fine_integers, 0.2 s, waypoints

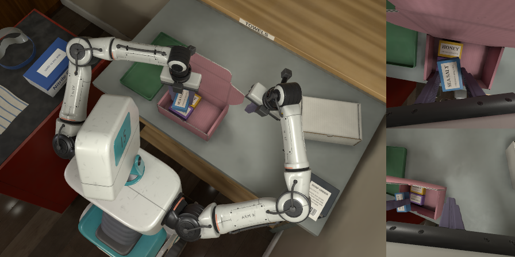R 478 -206 172, 10 34 -93, 3 -94 -34, 0. L 408 29 118, 0 -1 -100, 29 -96 1, 56. Base. Camera -35 -298 1204, 31 20 -93, 53 -85 0
47760,-20626,17237,-27904,-147,-1515,0,40848,2854,11842,31004,4559,-95,5568,0,0,0

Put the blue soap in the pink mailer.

47749,-20620,17238,-27891,-151,-1525,430,41481,-1388,11267,31270,2244,-105,5268,-4,-8,-4
